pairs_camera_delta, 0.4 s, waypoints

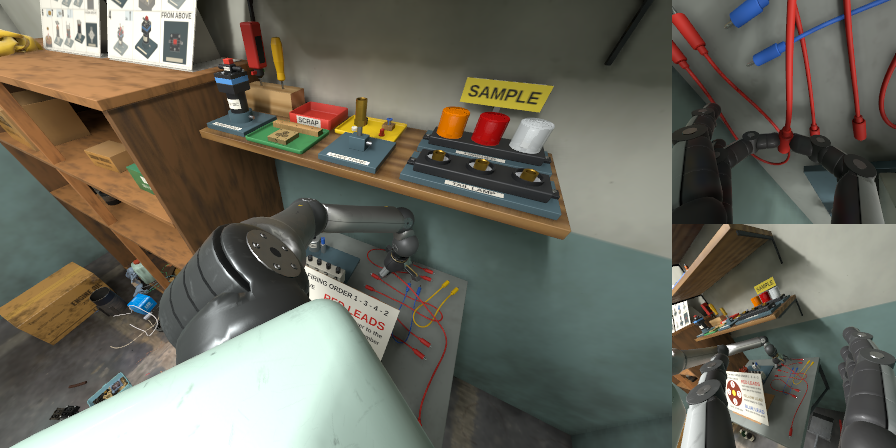R 417 245 84, 3 -63 78, 94 28 19, 126, tips 0 -75 145, 23 74 147, 0 74 147, -23 74 147. L 211 178 921, 1 51 86, -83 49 -28, 8, tips 0 15 129, 23 -77 145, 0 -11 131, -23 -78 145. Base. Head 61 43. Camera 813, 0 -73 -68

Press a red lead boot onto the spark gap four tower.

R: position x=-1 y=+0 z=+0 rotation rx=+0.1 ry=+0.0 rz=+0.0 thumb thumb_x=+0 thumb_y=+0 thumb_z=+0 | L: position x=-5 y=-17 z=-27 rotation rx=-17.1 ry=+9.3 rz=-16.3 grip=-8 thumb thumb_x=+0 thumb_y=-17 thumb_z=-11 index index_x=+0 index_y=+0 index_z=+0 middle middle_x=+0 middle_y=+27 middle_z=-21 ring ring_x=+0 ring_y=+0 ring_z=+0 | base forward=+0 left=+0 turn_left=+0.0 | head pan=-0.1 tilt=+0.0
